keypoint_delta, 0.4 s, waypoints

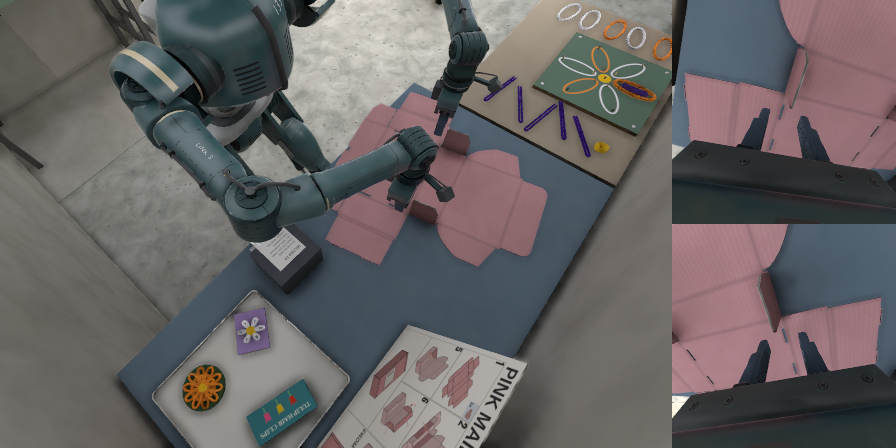R 135 707 410, 5 100 8, -50 10 -86, 40. L 251 706 629, -4 99 -9, -42 -10 -90, 40. Base. Camera 782, -3 90 44, 100 4 0

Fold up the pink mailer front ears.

R343513523506501490492498500 L391515617513502500498499506 B500500500
